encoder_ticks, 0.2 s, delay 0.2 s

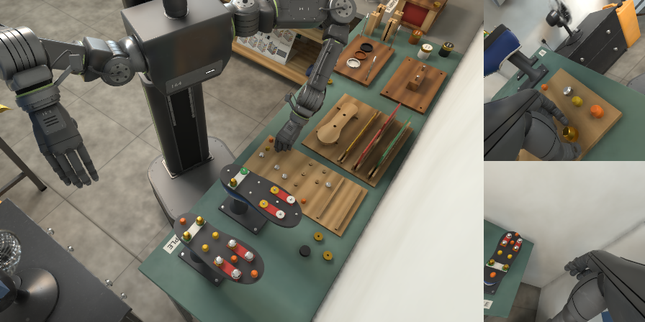R joints 6 122 25 100 -64 76 -158, 434 -367 476, 0 0 -100, 100 0 0, 81, tips 13 -10 103, 18 89 104, 3 90 105, -11 90 102, -24 88 86. L joints 88 73 -123 126 88 -28 -30, 355 199 21, 0 0 -100, -28 96 0, 17, tips 13 -18 105, 13 -60 106, 5 -37 62, -8 -34 56, -18 -33 50. Torso joints 662. Base. Camera 891 -315 1015, -47 30 -83, 52 85 2
2112,3438,2328,3186,1315,2908,253,81,13,-10,103,18,89,104,3,90,105,-11,90,102,-24,88,86,3052,2878,647,3476,3044,1726,1701,17,13,-18,105,13,-60,106,5,-37,62,-8,-34,56,-18,-33,50,662,0,0,2048

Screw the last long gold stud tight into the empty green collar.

2111,3438,2328,3186,1315,2908,253,81,13,-10,103,18,89,104,3,90,105,-11,90,102,-24,88,86,3052,2878,647,3476,3042,1727,1703,7,13,-25,105,13,-52,106,5,-37,62,-8,-34,56,-18,-33,49,662,0,0,2048
